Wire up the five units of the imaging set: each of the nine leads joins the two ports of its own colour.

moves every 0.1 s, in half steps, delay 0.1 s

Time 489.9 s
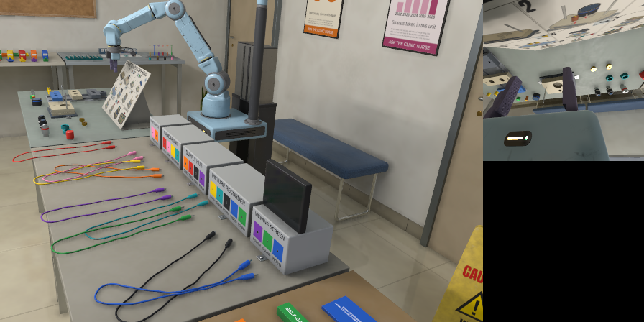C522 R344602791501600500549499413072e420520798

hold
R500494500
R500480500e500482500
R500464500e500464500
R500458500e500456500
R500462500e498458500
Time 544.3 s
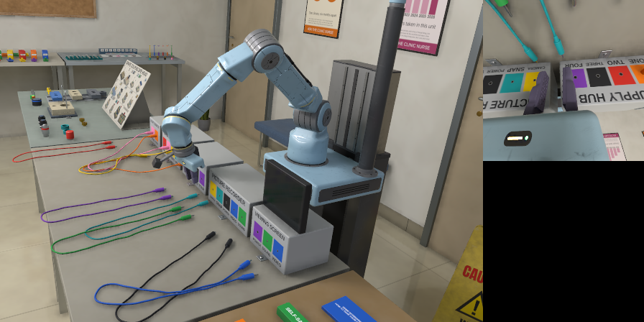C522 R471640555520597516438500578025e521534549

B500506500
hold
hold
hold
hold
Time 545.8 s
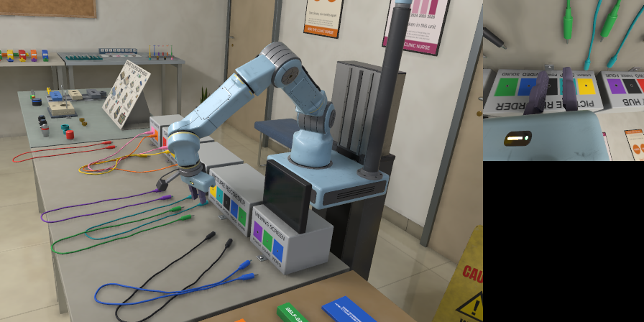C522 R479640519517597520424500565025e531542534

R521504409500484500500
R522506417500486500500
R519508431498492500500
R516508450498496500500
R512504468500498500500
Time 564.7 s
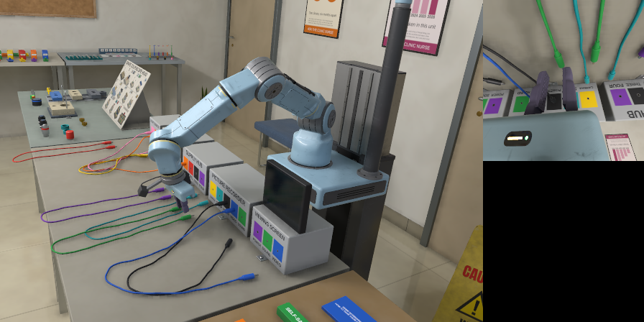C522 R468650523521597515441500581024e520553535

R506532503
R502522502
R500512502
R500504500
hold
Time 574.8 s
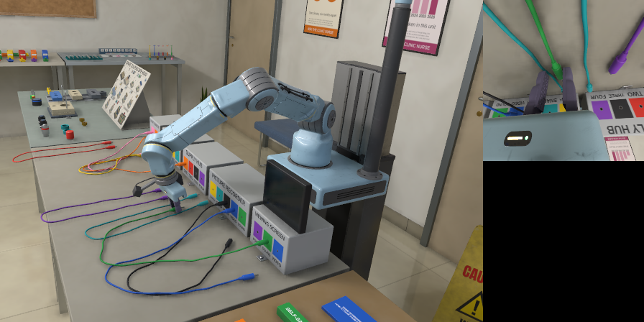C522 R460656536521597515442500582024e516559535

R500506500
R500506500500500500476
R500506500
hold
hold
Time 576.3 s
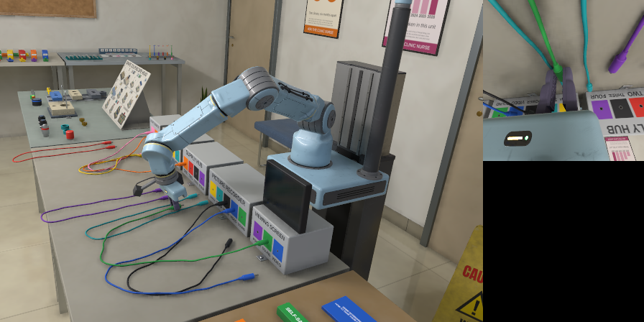C522 R460652536521597515442500582011e517556536

R513436490
R526444479500504500500
R545468460
R565486441500504498500
R574498434502506498500
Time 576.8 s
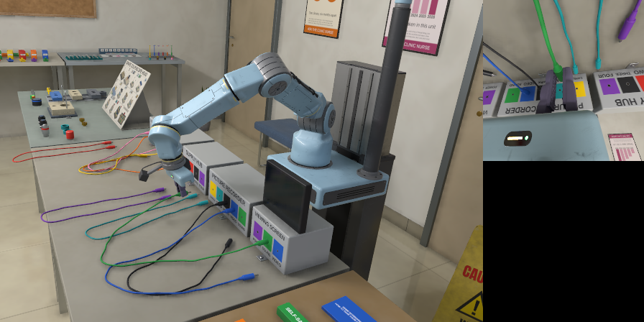C522 R470640527522597514445500584011e527547534

R576500432500508500500
R578500432500506500500
R578500432500506500500
R575504438500506500500
R570506447
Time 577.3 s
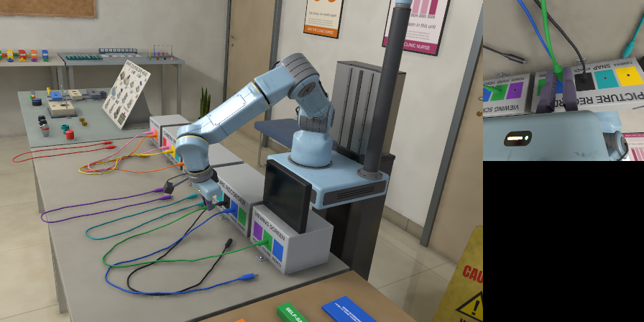C522 R491640509522597513450500587011e544546526

R560516466500502500500
R547524486
R528524500
R515516504
R506508503
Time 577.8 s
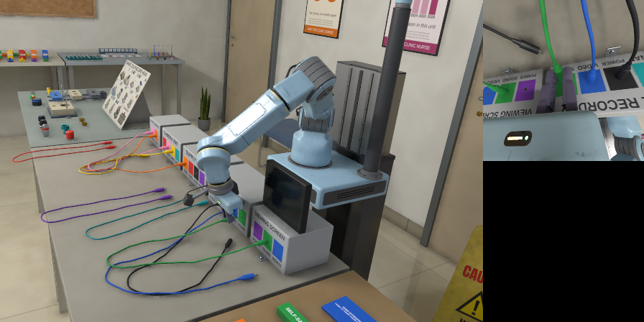C522 R502645505522597513451500587011e552547523

hold
R500500500
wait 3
R504500503
R509498505
R511498507
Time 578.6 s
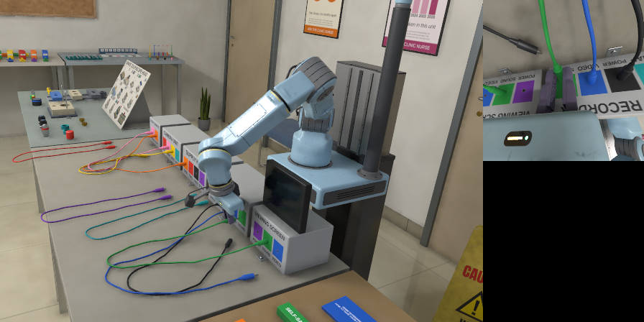C522 R503645505522597513451500587011e553547523

R511500507
R509500507
R511498507
R517500510
R520502512
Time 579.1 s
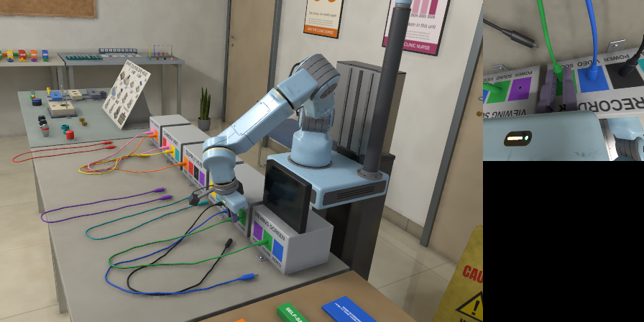C522 R506645507522597512451500587011e555545524

R520502512
R520502512
R515502510
hold
R517502510
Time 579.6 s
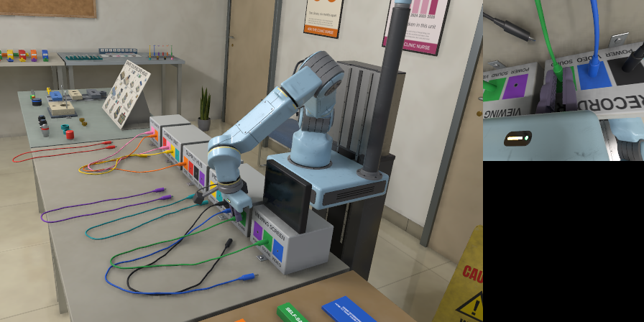C522 R507645508521597511452500588011e557543524

hold
hold
R509502505
R502502502
R500502500
R498502498
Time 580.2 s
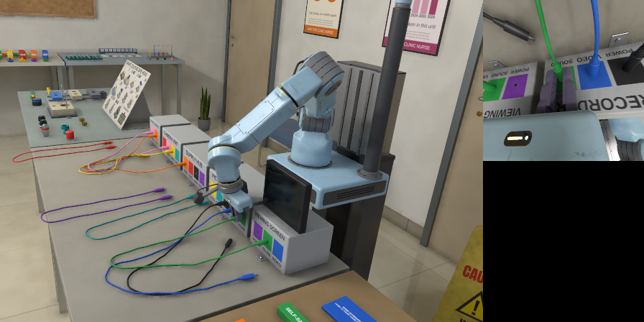C522 R508645508522597512451500587011e556544524

hold
hold
R498500498500500500513
hold
hold
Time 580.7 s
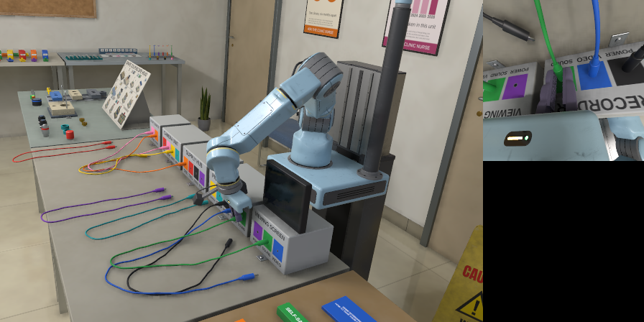C522 R507645508523597513451500587013e556544524

hold
hold
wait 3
R496492499
R488484503
R474478519502496498500
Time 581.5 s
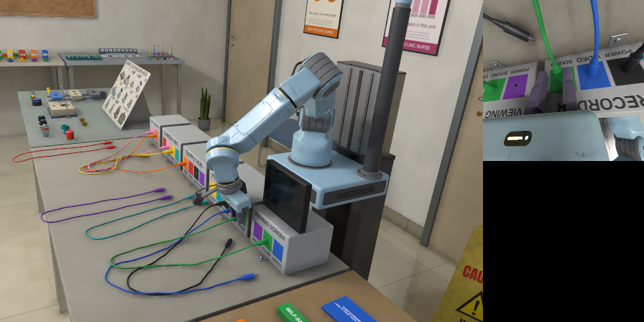C522 R507644507522597513451500587024e555544524

R463478539503492494500
R449488559505488491500
R441496572507486491500
R438500580507486491500
R436502583507486491500
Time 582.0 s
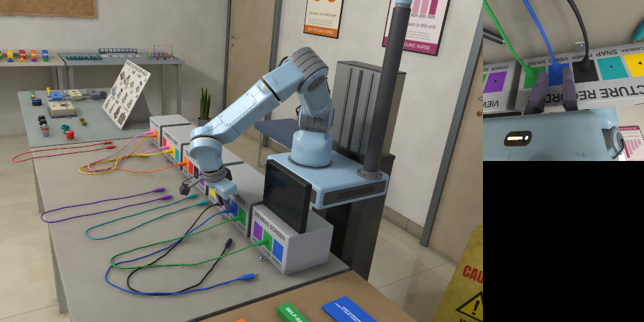C522 R494640522527594519443500582024e541542529

R439504578507486491500
R445504572507486491500
R453506560505490493500
R462506547504494498500e460506519
R475506529
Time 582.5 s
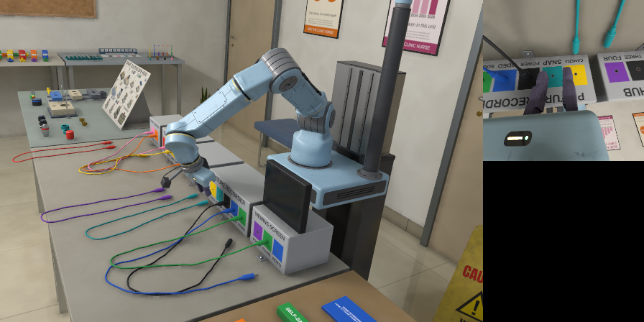C522 R479642541532591528434500575024e527545535

R486504518500500500500
R495502507
R498500502
hold
R500500500
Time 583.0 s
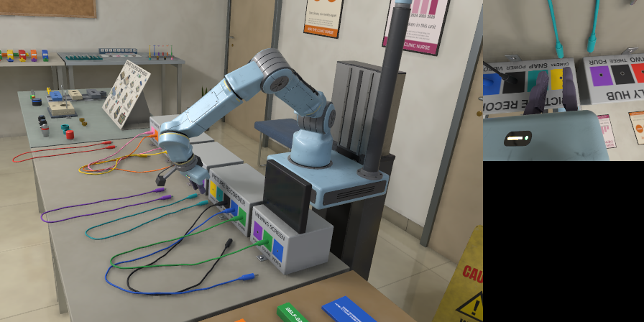C522 R477642545532591528434500575024e525545536

hold
hold
R502506502498502502500
R505514505496506502500
R509528511495512507500
R512540515493514509500
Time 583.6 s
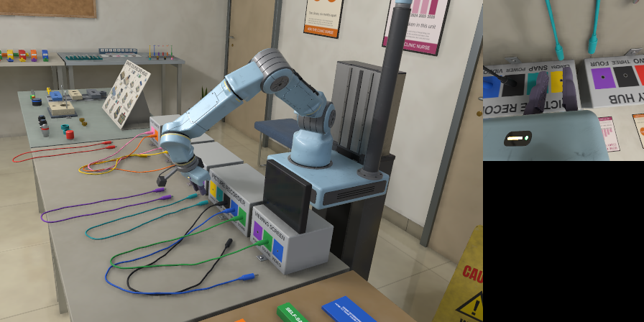C522 R478645546530592524437500578024e525546536

R514544512495512507500
R509544511497508504500
R505534505
R502522504
R502512500
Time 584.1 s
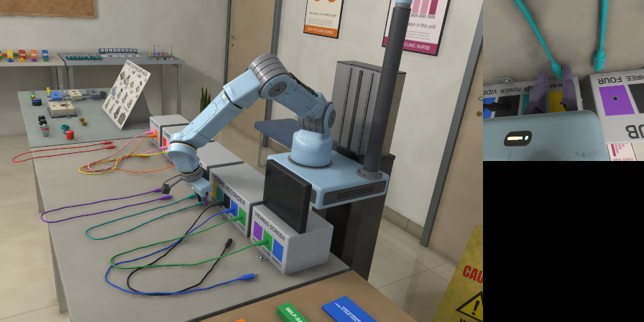C522 R480655548528594520442500582024e523549535

R502506500
hold
R500500500500500500476
hold
hold
